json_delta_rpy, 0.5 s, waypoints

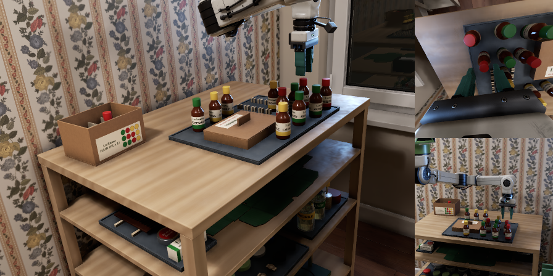R 627 -425 133, 0 0 -100, -8 100 0, 42. Base. Camera 50 644 412, 64 -67 -38, -74 -66 -8

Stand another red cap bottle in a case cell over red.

{"arm": {"position": {"x": 1.3, "y": 0.3, "z": -35.8}}, "base": {"forward": 0.1, "left": 0.1, "turn_left": 0.0}}
